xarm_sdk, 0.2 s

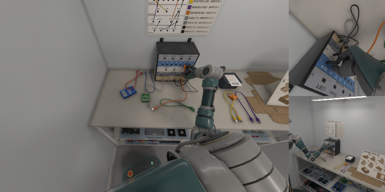R 536 -517 173, 99 -10 -5, -5 2 -100, 0, tips 17 42 123, 18 51 125, 6 44 69, -10 41 62, -22 40 56. Base. Camera 117 -33 634, 54 -21 -82, -37 -93 0
arm.set_servo_cartesian([535.9, -516.6, 172.9, -92.7, 0.8, -95.6])
arm.set_gripper_position(0)
arm.move_thumb(16.7, 41.6, 123.5)
arm.move_index(17.5, 51.1, 124.7)
arm.move_middle(6.1, 43.7, 69.4)
arm.move_ring(-9.8, 40.8, 62.0)
arm.move_little(-21.6, 40.2, 56.0)
base.move(0.0, 0.0, 0.0)

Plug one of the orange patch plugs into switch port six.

arm.set_servo_cartesian([541.7, -514.7, 173.2, -93.0, 0.9, -95.5])
arm.set_gripper_position(4)
arm.move_thumb(16.7, 57.6, 117.5)
arm.move_index(19.5, 36.2, 117.7)
arm.move_middle(6.1, 43.7, 69.5)
arm.move_ring(-9.8, 41.5, 61.3)
arm.move_little(-20.6, 40.2, 55.0)
